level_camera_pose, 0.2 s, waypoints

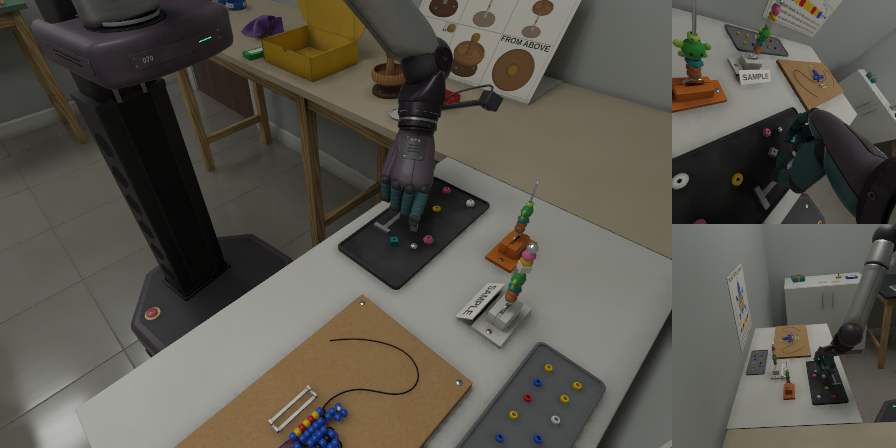R 114 441 491, -1 100 0, -26 0 -97, 11, tips 17 29 106, 18 65 108, 6 43 74, -10 40 66, -21 39 60. Camera 477, -3 68 73, 100 4 0
R528610373499600500474500403011t500500500i500500500m500500500r500500500l500500500

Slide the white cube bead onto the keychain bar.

R528613373500600500474500403011r500500499l499500499
